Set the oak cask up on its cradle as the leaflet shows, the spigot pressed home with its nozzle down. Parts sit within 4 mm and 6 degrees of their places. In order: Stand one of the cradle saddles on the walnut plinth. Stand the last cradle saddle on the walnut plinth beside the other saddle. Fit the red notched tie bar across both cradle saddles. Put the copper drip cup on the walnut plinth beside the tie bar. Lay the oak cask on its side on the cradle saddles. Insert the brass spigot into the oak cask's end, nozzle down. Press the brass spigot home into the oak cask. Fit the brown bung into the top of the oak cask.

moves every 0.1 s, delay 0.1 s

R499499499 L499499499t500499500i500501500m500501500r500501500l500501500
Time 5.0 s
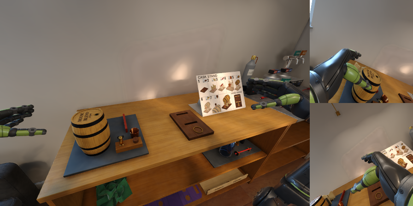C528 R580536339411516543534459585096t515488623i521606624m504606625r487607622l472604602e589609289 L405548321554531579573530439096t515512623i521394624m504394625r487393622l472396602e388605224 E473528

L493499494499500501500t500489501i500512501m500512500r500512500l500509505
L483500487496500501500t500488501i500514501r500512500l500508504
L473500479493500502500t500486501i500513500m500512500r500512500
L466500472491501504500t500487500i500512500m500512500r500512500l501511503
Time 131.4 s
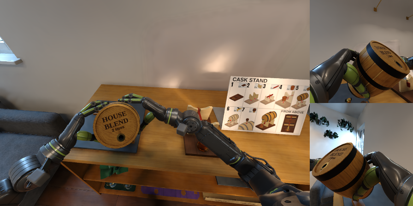C541 R474576322411545491458428555096t506475617i519611622m503608625r488601622l472600605e585608284 L456575316578537551508575434096t505527615i519390622m504393625r487398621l472399604e381596213 E487541

B476454436
B475452434
B476454436
B480461445
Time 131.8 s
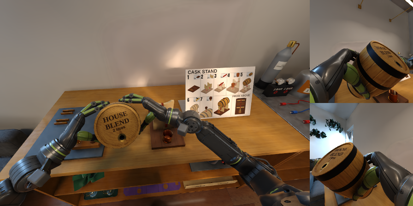C541 R473575322411544491459427555096t506475617i519611622m503608625r488601622l472600605e580608285 L455575316578537551507575434096t505527615i519390622m503393625r487398621l472399604e377597212 E487541

B484470457
B491482474
hold
R489499496
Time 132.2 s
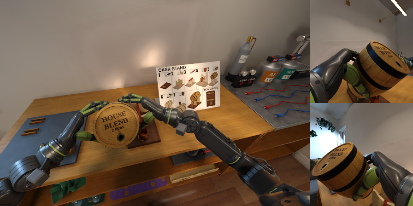C541 R472575323411544491459427555096t506475617i519611622m503608625r488601622l472600605e582608284 L454575316577537551507575434096t506527615i519390622m504393625r488398621l472399604e377596215 E487541

hold
hold
hold
hold
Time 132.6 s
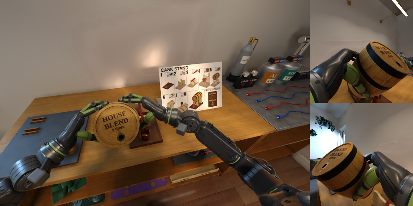C541 R473576322411545491458428555096t506475617i519611622m503608625r488601622l472600605e586608283 L455575316578537551508575434096t505527615i519390622m504393625r487398621l472399604e381596215 E487541

hold
hold
hold
E504500
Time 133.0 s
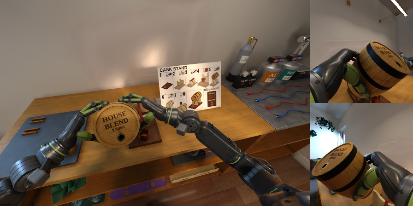C541 R473576322411544491459427555096t506475617i519611622m503608625r488601622l472600605e585608283 L455575316578537551508575434096t505527615i519390622m504393625r487398621l472399604e380596215 E487541

E523498
E554495
E584493
E600491
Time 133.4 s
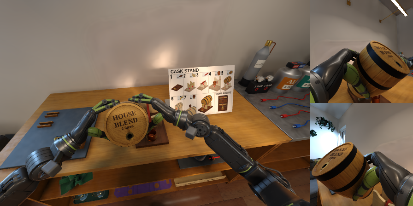C540 R485576325410544503466427560096t506475617i519611622m503608625r488601622l472600605e592608271 L467575321584537540499575434096t505527615i519390622m504393625r487398621l472399604e379597230 E494541

E596492
E572494
hold
hold
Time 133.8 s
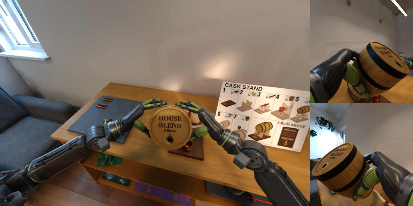C538 R523577322418544536491427568096t506475617i519611622m503608625r488601622l472600605e601609232 L504576325593537506474575439096t505527615i519390622m504393625r487398621l472399604e389597274 E516539

hold
hold
hold
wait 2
R500496506504498498500 L512496503504499496500
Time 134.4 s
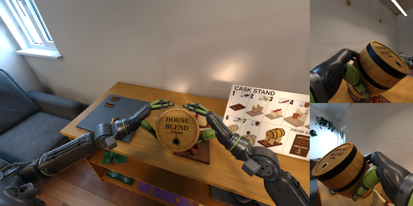C538 R526577321419544539493427568096t506475617i519611622m503608625r488601622l472600605e602609228 L508576325593537503472575440096t505527615i519390622m504393625r487398621l472399604e391597278 E518539

R508494514508497495500 L519496511508498494500
R517493523512498493500 L528495520511499492500
R523492529515499493500 L535494526514499491500
R524493528517499494500 L536495527516500492500
